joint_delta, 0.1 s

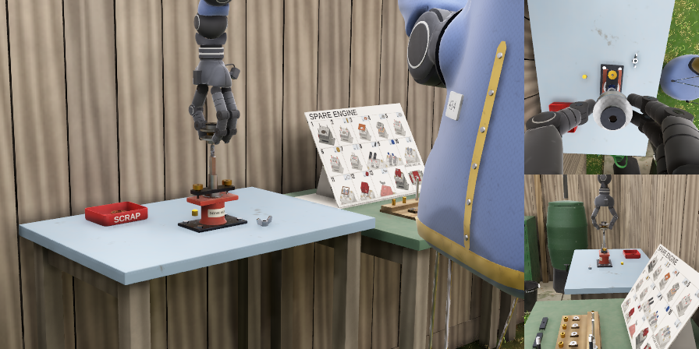R joints 9 131 -43 108 -49 30 -16, 395 -836 1027, 0 1 -100, -44 90 1, 50, tips 0 -37 176, 15 35 178, -15 36 178. Torso joints 649. Base. Camera 773 1176 1322, -24 -95 -19, -97 24 1

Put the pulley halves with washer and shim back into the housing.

R505494494502504491505485t500511497i500492498m500491498 B500500500
